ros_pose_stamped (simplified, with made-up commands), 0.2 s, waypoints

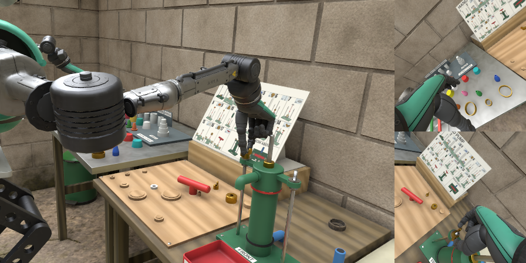R 544 -408 247, -2 -1 -100, 95 33 -2, 15, tips 11 25 124, 16 67 125, 6 43 74, -10 40 66, -22 39 59. L 385 348 242, 0 0 -100, -100 0 0, 96, tips 15 12 123, 21 -106 124, 4 -106 125, -12 -107 122, -28 -104 102. Camera -23 -956 501, 58 77 -27, 81 -59 6
right_pose: {position: {x: 0.5444, y: -0.4084, z: 0.2467}, orientation: {x: -0.580, y: -0.814, z: 0.008, w: 0.005}}
right_gripper: {position: 0.0152}
right_thumb: {thumb_x: 0.0106, thumb_y: 0.0252, thumb_z: 0.1244}
right_index: {index_x: 0.0157, index_y: 0.0674, index_z: 0.1255}
right_middle: {middle_x: 0.0062, middle_y: 0.0434, middle_z: 0.0744}
right_ring: {ring_x: -0.0097, ring_y: 0.0403, ring_z: 0.0662}
right_little: {little_x: -0.0217, little_y: 0.0393, little_z: 0.0593}
left_pose: {position: {x: 0.3845, y: 0.3477, z: 0.2416}, orientation: {x: 0.707, y: -0.707, z: -0.001, w: 0.000}}
left_gripper: {position: 0.0960}
left_thumb: {thumb_x: 0.0151, thumb_y: 0.0120, thumb_z: 0.1231}
left_index: {index_x: 0.0211, index_y: -0.1057, index_z: 0.1242}
left_middle: {middle_x: 0.0040, middle_y: -0.1062, middle_z: 0.1253}
left_ring: {ring_x: -0.0125, ring_y: -0.1069, ring_z: 0.1215}
left_little: {little_x: -0.0281, little_y: -0.1044, little_z: 0.1022}

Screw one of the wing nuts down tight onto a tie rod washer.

right_pose: {position: {x: 0.5582, y: -0.3823, z: 0.2685}, orientation: {x: -0.599, y: -0.801, z: 0.007, w: 0.004}}
right_gripper: {position: 0.0155}
right_thumb: {thumb_x: 0.0184, thumb_y: 0.0257, thumb_z: 0.1244}
right_index: {index_x: 0.0140, index_y: 0.0690, index_z: 0.1257}
right_middle: {middle_x: 0.0062, middle_y: 0.0434, middle_z: 0.0746}
right_ring: {ring_x: -0.0098, ring_y: 0.0404, ring_z: 0.0663}
right_little: {little_x: -0.0216, little_y: 0.0393, little_z: 0.0593}
left_pose: {position: {x: 0.3839, y: 0.3487, z: 0.2415}, orientation: {x: 0.708, y: -0.706, z: 0.000, w: 0.000}}
